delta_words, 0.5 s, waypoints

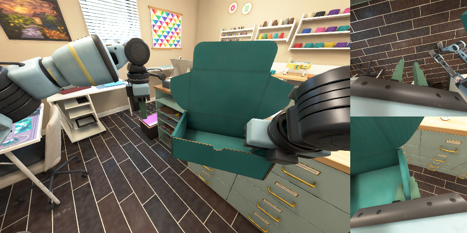R 217 227 226, 18 82 55, 95 0 -31, 9. L -121 216 394, -2 100 -1, 32 0 -95, 24. Base. Head 18 30. Camera 1239, 0 50 87, 100 0 0

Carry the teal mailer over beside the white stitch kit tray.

R right 0 tipaway 0 close 9 L right 1 tipaway 0 B604554343
